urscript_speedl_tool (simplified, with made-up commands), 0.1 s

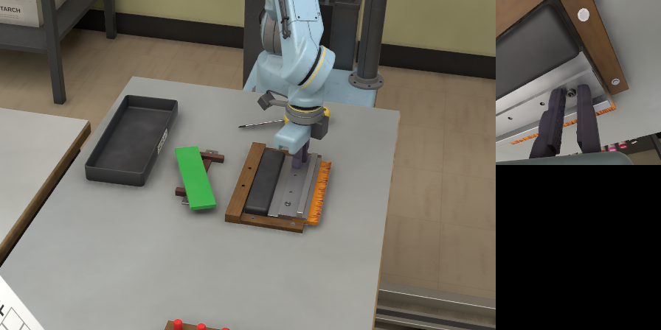R 123 873 1279, 1 100 0, 49 0 87, 14. Camera 903, 1 57 82, 100 -3 0

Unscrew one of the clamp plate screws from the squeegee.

speedl(in_tool([-0.013, 0.002, 0.000, 0.01, -0.01, 2.08]), a=5)
rq_move(204)
